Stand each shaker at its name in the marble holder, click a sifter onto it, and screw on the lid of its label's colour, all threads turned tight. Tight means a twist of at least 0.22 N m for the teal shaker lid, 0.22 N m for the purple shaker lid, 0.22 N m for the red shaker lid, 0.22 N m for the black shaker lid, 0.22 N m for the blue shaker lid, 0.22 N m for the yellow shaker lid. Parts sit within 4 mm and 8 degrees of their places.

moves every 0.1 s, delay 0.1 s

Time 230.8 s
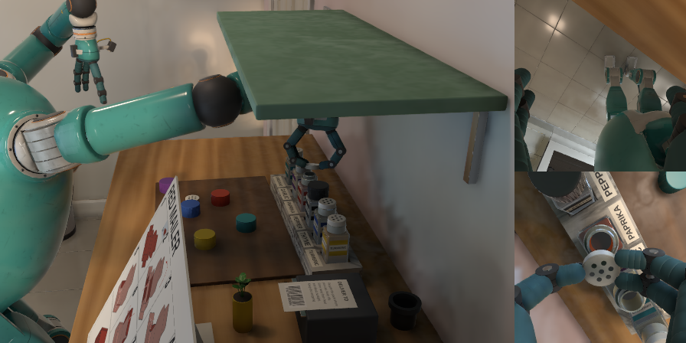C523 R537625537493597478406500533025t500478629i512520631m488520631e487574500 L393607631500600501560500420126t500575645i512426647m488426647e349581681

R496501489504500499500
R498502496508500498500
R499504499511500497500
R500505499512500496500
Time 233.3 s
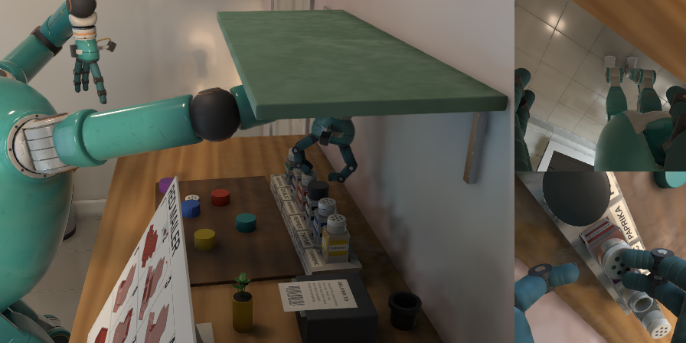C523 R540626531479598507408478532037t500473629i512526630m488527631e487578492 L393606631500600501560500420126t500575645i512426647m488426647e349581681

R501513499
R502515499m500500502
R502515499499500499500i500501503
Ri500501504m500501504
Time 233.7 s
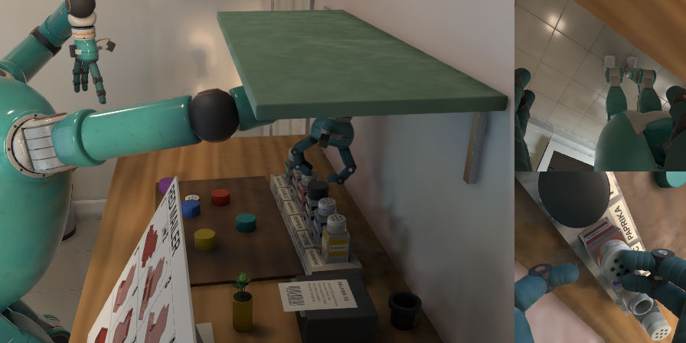C523 R539627532479597508408477532036t500473629i512526627m488526628e487579492 L392607631500600501560500420126t500575645i512426647m488426647e348581681

Ri500502505m500501505
Ri500502506
R503512499i500503507m500502506
R503502499
R502494499i500503507m500502506
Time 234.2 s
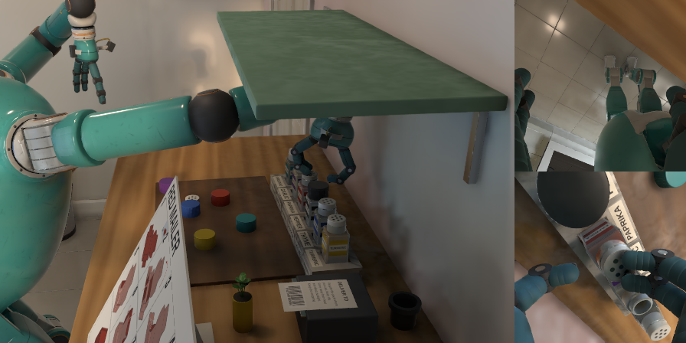C523 R539627532479597508408477531036t500473629i512526628m488526628e487579492 L392607631500600501560500420126t500575645i512426647m488426647e348581681

R498494504497496498500i500503505e498491502
R493496510495492497500i500502502
R487498517492486496500i500499498m500499498
R483501520489482495500i500498496m500499497
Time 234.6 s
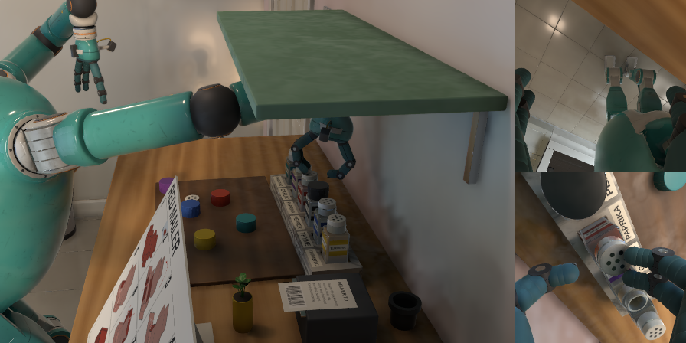C523 R539625533480598503406480527039t500473629i512529635m488528634e487576494 L393606631500600501560500420126t500575645i512426647m488426647e349581681

R481501517488482494500m500499497
R479499512489484494500
R474498506491486494500
R468499501492486493500
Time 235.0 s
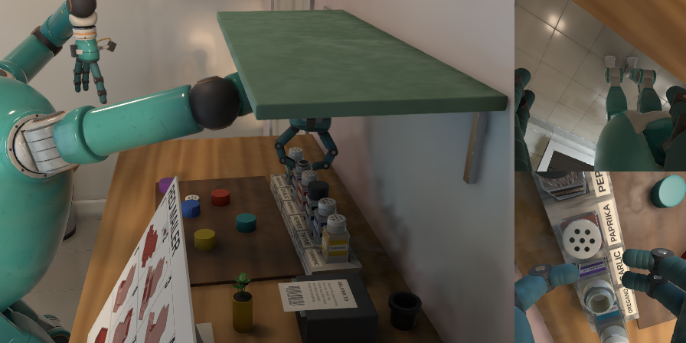C523 R531625540490598482401491504037t500473629i512527631m488527631e486574496 L393606631500600501560500420126t500575645i512426647m488426647e349581681

R460503499494486493500
R453507500496485494500
R449512504500485497500
R448514509504485500500
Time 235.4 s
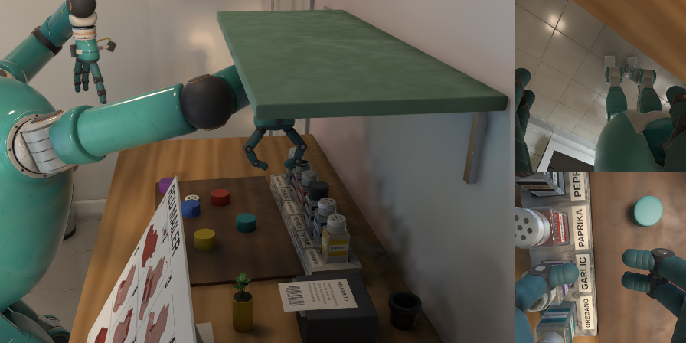C523 R514626541506596473402501483037t500473629i512527631m488527631e484571488 L393606631500600501560500420126t500575645i512426647m488426647e348581681

R448515514507485502500
R449514517508485504500e497498494
R450512519509485506500
R451511520509485507500
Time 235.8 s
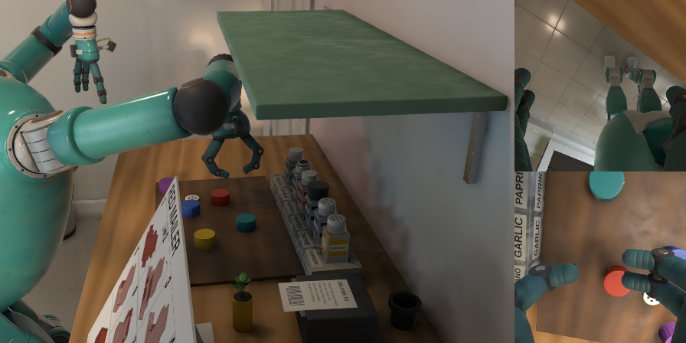C523 R492632547511598483408503461037t500473629i512527631m488527631e482571483 L393607631500600501560500420126t500575645i512426647m488426647e348581681

R456513519509486508500
R462515516508488508500
R473518511505492506500
R486518506503496503500
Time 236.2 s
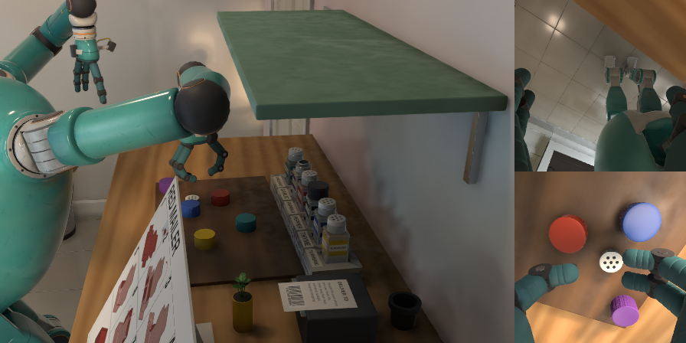C523 R472637555503600498418501442037t500473629i512527631m488527631e483572484 L393606631500600501560500420126t500575645i512426647m488426647e349581681

R495512503502498502500
hold
R500500500500500500500
hold
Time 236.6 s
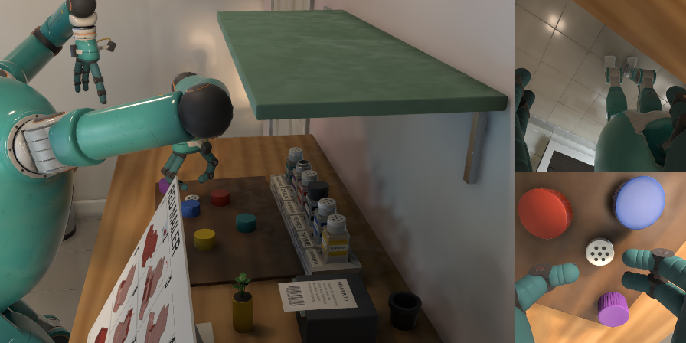C523 R468642557500600501421500439037t500473629i512527631m488527631e483574485 L393606631500600501560500420126t500575645i512426647m488426647e349581681

hold
R501512502
R501523503e504506507
R500526502e504507507
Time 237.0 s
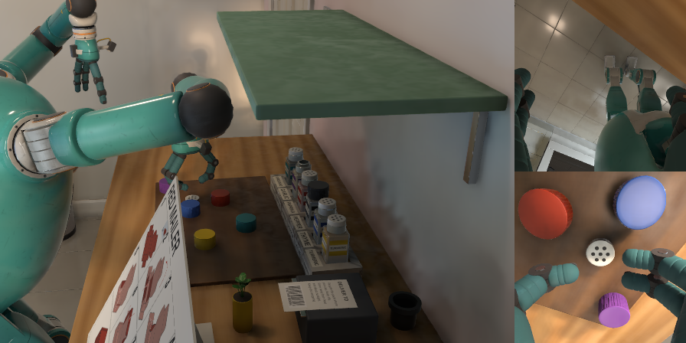C523 R469644558500600500421500439037t500473629i512527631m488527631e484575485 L393606631500600501560500420126t500575645i512426647m488426647e349581681

R500522501500500500500e503506505
R500513500
R500503500
hold
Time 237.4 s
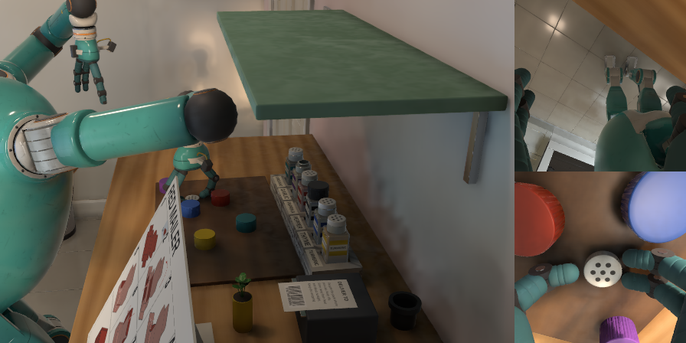C523 R469653558500600500421500439037t500473629i512527631m488527631e485577488 L393607631500600501560500420126t500575645i512426647m488426647e349581681

hold
Rt500504500i500495500m500495500
hold
Ri500495500m500495500
Rt500503500i500495500m500495500
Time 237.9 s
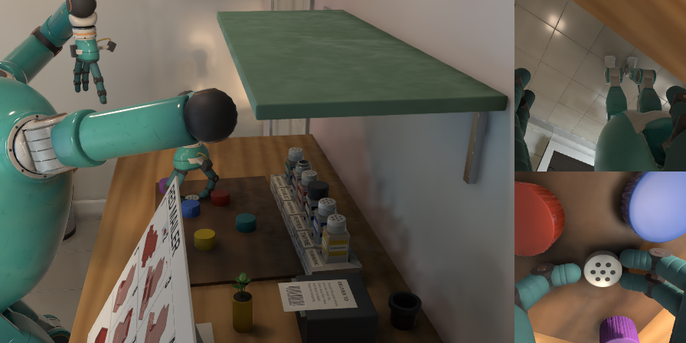C523 R469653558500600500421500439031t500475629i512524631m488523630e485577488 L393607631500600501560500420126t500575645i512426647m488426647e349581681

Ri500496500
Rt500505498i500495498m500495498
R500500500t500512493i500490494m500490494
Rt500517490i500486492m500486492
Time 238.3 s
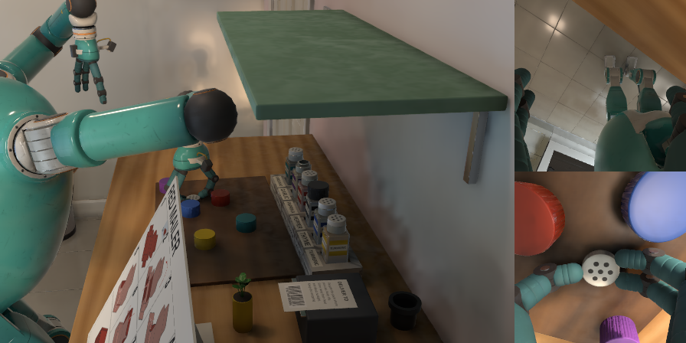C523 R469653558500600500421500439026t500477630i512520631m488520631e485577488 L393607631500600501560500420126t500575645i512426647m488426647e349581681

R501494500t500516491m500487493
R501483500500499500500t500517491i500485493m500485493
R506475500499494500500t500516491
R514474499497486499500t500515492i500486494m500486494
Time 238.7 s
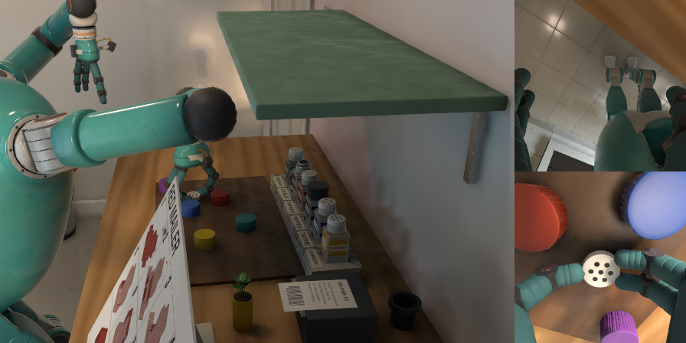C523 R469650558500600500421500439025t500478629i512520630m488520630e485576487 L393607631500600501560500420126t500575645i512426647m488426647e349581681

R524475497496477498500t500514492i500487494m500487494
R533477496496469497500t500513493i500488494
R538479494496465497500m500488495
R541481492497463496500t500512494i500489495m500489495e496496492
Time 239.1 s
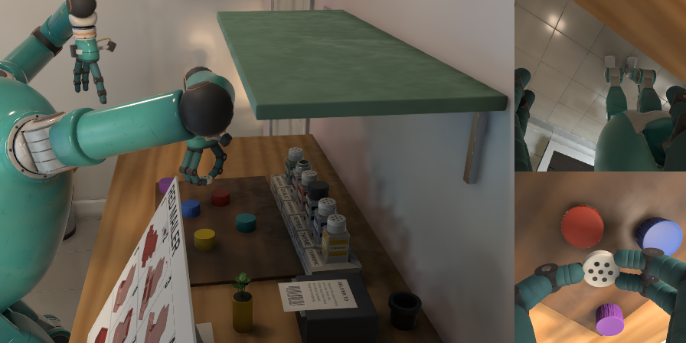C523 R477640557503600496439499421025t500478629i512520631m488520630e484574486 L393607631500600501560500420126t500575645i512426647m488426647e349581681

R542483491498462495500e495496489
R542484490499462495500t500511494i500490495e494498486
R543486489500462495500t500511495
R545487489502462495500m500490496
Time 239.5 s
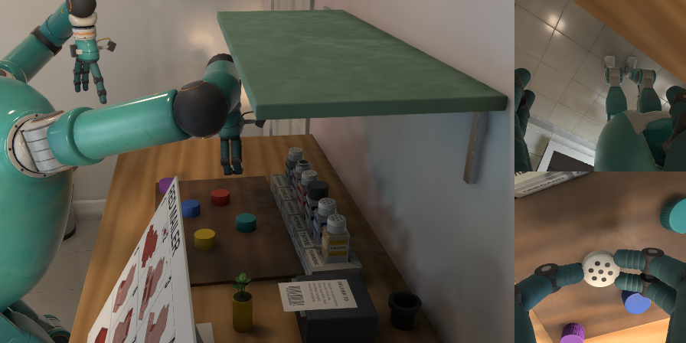C523 R497631553513599496497497400025t500478629i512519631m488520631e482572481 L393607631500600501560500420126t500575645i512426647m488426647e348581681

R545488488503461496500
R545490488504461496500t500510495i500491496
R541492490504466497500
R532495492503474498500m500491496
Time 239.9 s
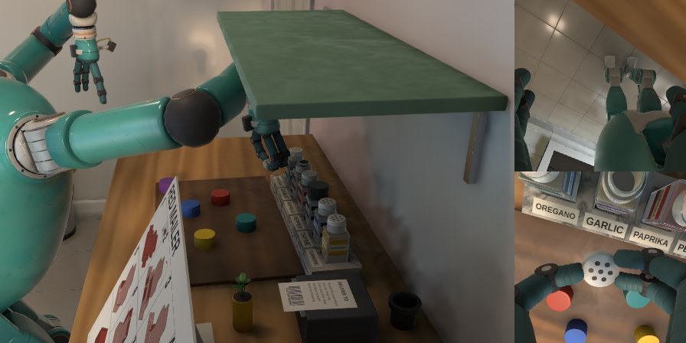C523 R517626548518598509551499414025t500478629i512519631m488520631e479574474 L393606631500600501560500420126t500575645i512426647m488426647e349581681

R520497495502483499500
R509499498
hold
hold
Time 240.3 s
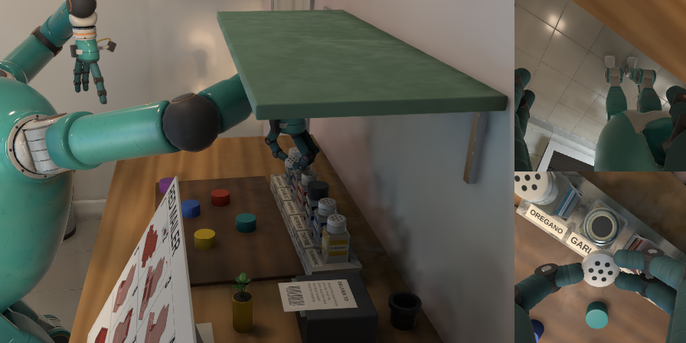C523 R527624545516597516572500431025t500478629i512519631m488520631e479575473 L393607631500600501560500420126t500575645i512426647m488426647e349581681

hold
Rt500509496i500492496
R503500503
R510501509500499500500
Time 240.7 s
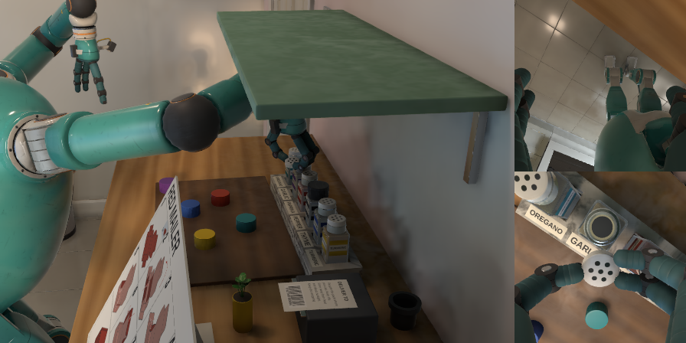C523 R527624545516597516572500430025t500478629i512519631m488520631e479575473 L393607631500600501560500420126t500575645i512426647m488426647e349581681

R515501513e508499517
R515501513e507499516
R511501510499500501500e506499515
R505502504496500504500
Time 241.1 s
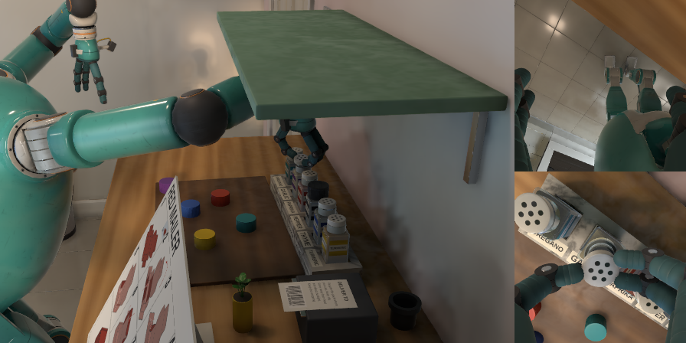C523 R533625550515597516573500431025t500478629i512519631m488520631e482575479 L393606631500600501560500420126t500575645i512426647m488426647e349581681

R502502502493500506500
R501503501491500508500
R501504501491500508500
R500504501493500506500
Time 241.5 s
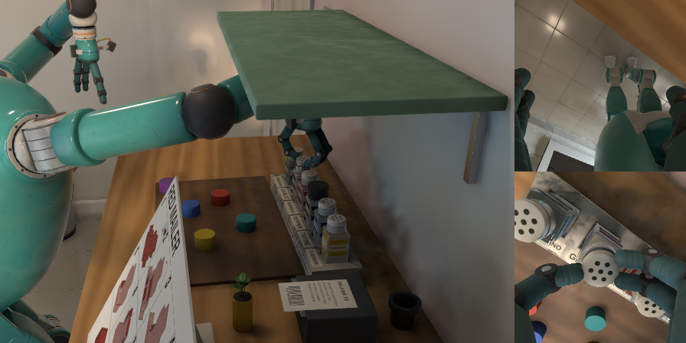C523 R533626551505600506573500431025t500478629i512519631m488520631e485575488 L393607631500600501560500420126t500575645i512426647m488426647e348581681

R500504501496500504500
R500502500498500502500
hold
hold
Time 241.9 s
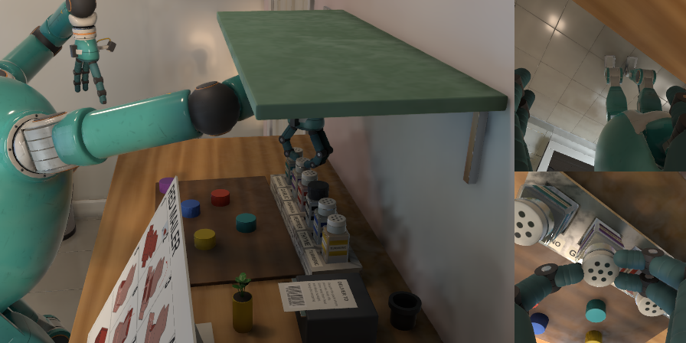C523 R533627551500600500572500431025t500478629i512519630m488519631e486576494 L393607631500600501560500420126t500575645i512426647m488426647e348581681

hold
R500501500t500505498i500496498m500495498
R500500500t500500501i500499500m500499500
Rt500498500i500501500m500501500
R500500500t500497500i500503500m500503500
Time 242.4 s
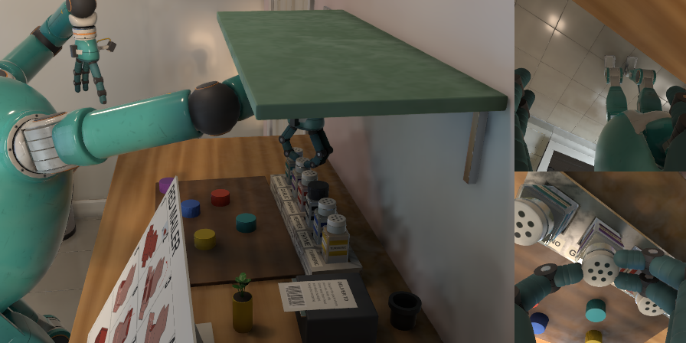C523 R533627551500600500572500431026t500477630i512520630m488520631e486576494 L393607631500600501560500420126t500575645i512426647m488426647e348581681

Rt500497500i500504500m500504500
R500500500500499499500t500496501i500506500m500506500
R499499501496499496500t500498500
R498497502492500492500
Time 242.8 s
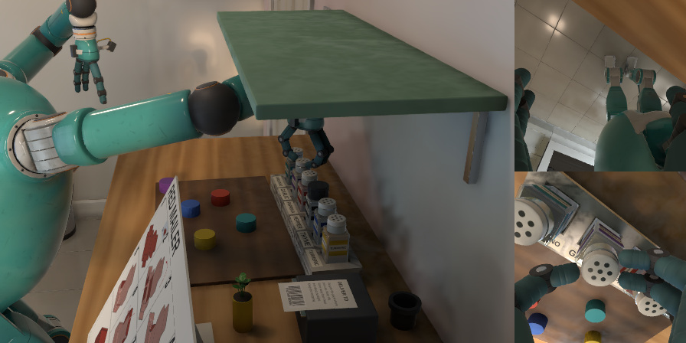C523 R533627551501600499573498432035t500473630i512524630m488525631e486576493 L393607631500600501560500420126t500575645i512426647m488426647e348581681

R497497503490500489500
R497497503490500490500
R493498507494500494500
R489500510
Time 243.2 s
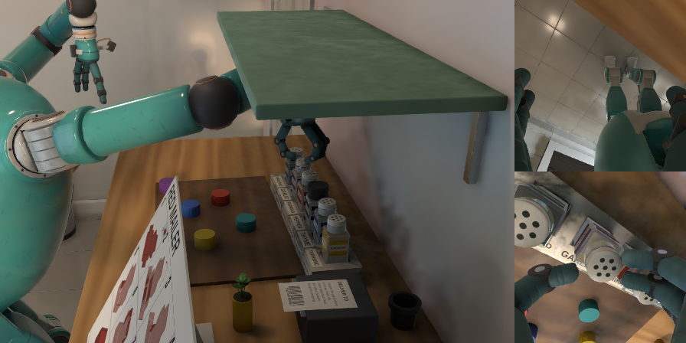C523 R532625552515598486571479433037t500472629i512526630m488527631e486574496 L393607631500600501560500420126t500575645i512426647m488426647e348581681

R492504508
R497507503
R500510500
R500513500
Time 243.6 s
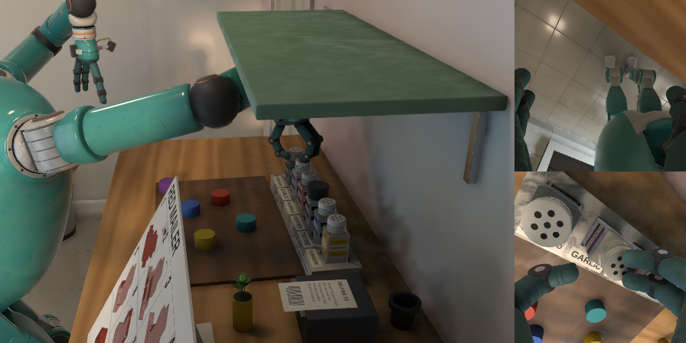C523 R530626555516598485571478433038t500472629i512527630m488527630e486574497 L393606631500600501560500420126t500575645i512426647m488426647e348581681

R500515500
R500517500i500500502m500499502
Ri500500503
Ri500499504m500498504
